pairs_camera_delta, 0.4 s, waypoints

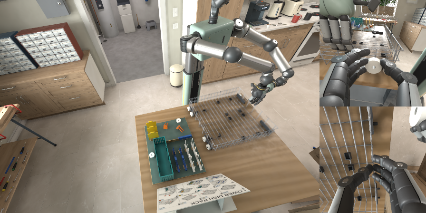R 756 -35 1158, 9 66 75, 97 -23 9, 0, tips 0 -7 145, 23 6 146, 0 7 147, -23 4 147. L 815 -128 1215, -93 37 1, -27 -70 66, 24, tips 0 25 145, 23 -14 145, 0 -17 146, -23 -19 146. Base. Camera 1014, -10 -66 -75

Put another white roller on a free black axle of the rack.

R: position x=-4 y=-8 z=-10 rotation rx=+0.6 ry=+1.2 rz=-0.8 thumb thumb_x=+0 thumb_y=+8 thumb_z=-3 index index_x=+0 index_y=-2 index_z=-1 middle middle_x=+0 middle_y=-6 middle_z=-2 ring ring_x=+0 ring_y=-4 ring_z=-2 | L: position x=+0 y=+0 z=+0 grip=-15 thumb thumb_x=+0 thumb_y=-6 thumb_z=-2 index index_x=+0 index_y=+0 index_z=+0 middle middle_x=+0 middle_y=+3 middle_z=-1 ring ring_x=+0 ring_y=+7 ring_z=-2 | base forward=+0 left=+0 turn_left=+0.0
